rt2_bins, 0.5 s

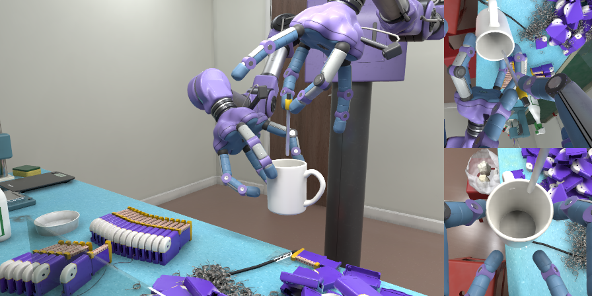R 774 -143 913, 32 66 -68, 45 -74 -50, 88, tips 0 -62 178, 62 6 179, 0 45 175, -45 0 175. L 812 -100 1071, 17 -42 -89, 77 62 -15, 7, tips 0 14 179, 120 0 175, 0 -13 179, -120 0 175. Camera 1426 -2 1100, -92 -36 -18, -36 93 -1

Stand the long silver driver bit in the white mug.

0 128 128 128 128 128 128 160 128 128 128 128 128 128 128 128 128 128 128 128 125 127 106 128 128 128 255 128 128 128 130 128 127 128 128 128 127 128 127
